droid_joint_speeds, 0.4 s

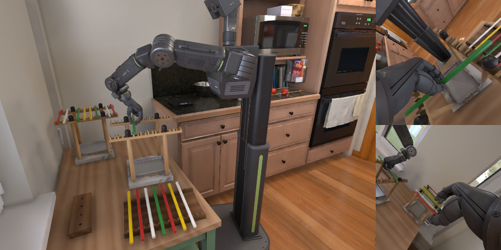R joints 131 113 -103 124 107 -61 -15, 392 -390 491, 34 19 -92, 81 44 39, 38, tips 12 13 105, 20 64 106, 5 65 106, -8 34 56, -18 33 50. L joints 106 -2 -141 59 153 -80 -142, 526 41 281, 19 4 -98, 98 5 19, 7, tips 12 -29 104, 20 -49 105, 6 -48 105, -9 -36 47, -18 -35 43. Torso joints 839. Base. Camera 423 1023 614, -15 -93 -35, -99 17 -2

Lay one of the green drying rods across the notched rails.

[0.00, 0.00, 0.00, 0.00, 0.00, 0.00, 0.00, 0.52, 0.000, 0.000, 0.000, 0.000, 0.000, 0.000, 0.000, 0.000, 0.000, 0.000, 0.000, 0.000, 0.000, 0.000, 0.000, -0.11, 0.06, 0.14, 0.00, -0.18, 0.03, 0.08, 1.00, 0.000, 0.000, 0.000, 0.000, 0.000, 0.000, 0.000, 0.000, 0.000, 0.000, 0.000, 0.000, 0.000, 0.000, 0.000, -0.001, 0.000, 0.000, 0.000]
